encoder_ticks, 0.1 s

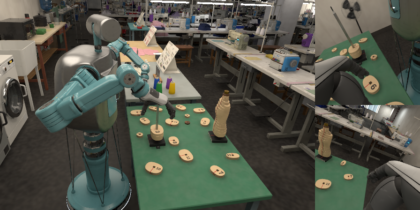R joints 139 94 -103 114 -80 77 -151, 418 -401 423, 0 31 -95, 100 0 0, 96, tips 15 -11 123, 21 103 125, 4 104 125. L joints 56 96 -82 124 122 -45 -57, 260 310 152, -28 -14 -95, -42 91 0, 91, tips 15 7 124, 21 -97 127, 4 -100 125. Torso joints 295. Base. Camera 443 -1186 866, -3 89 -46, 100 5 4
3632,3122,879,3348,1132,2920,327,96,15,-11,123,21,103,125,4,104,125,2681,3135,1118,3454,3437,1531,1395,91,15,7,124,21,-97,127,4,-100,125,295,0,0,2048

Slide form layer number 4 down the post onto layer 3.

3631,3122,879,3348,1132,2920,327,96,15,-12,124,21,105,125,4,105,125,2633,3079,1076,3382,3434,1552,1287,91,15,8,124,21,-101,126,4,-101,125,295,0,0,2048
